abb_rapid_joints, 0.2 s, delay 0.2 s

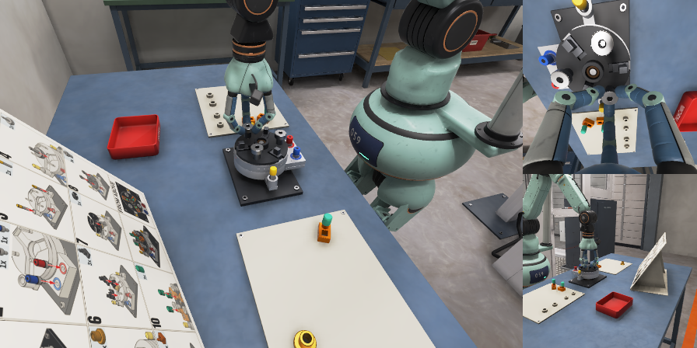R joints -4 20 116 -1 38 42, 423 32 107, 0 0 -100, 80 -60 0, 18, tips 0 -17 146, 15 9 146, -16 8 146. Torso joints 298. Base. Camera 565 538 453, -25 -69 -68, -95 30 4
MoveAbsJ [-4.3,19.6,115.9,-1.1,38.3,42.2], vmax, fine, tool0;
g_MoveTo 18.3;
Set_thumb [0.0,-16.9,146.0];
Set_index [14.6,8.7,145.7];
Set_middle [-15.8,7.8,146.4];
Set_torso [298.3];
Set_base [0.0,0.0,0.0];

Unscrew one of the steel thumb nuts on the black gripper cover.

MoveAbsJ [-4.1,19.5,115.8,-0.9,38.3,-13.3], vmax, fine, tool0;
g_MoveTo 3.8;
Set_thumb [0.0,-1.8,138.0];
Set_index [-3.4,-2.1,134.8];
Set_middle [4.7,-1.9,134.5];
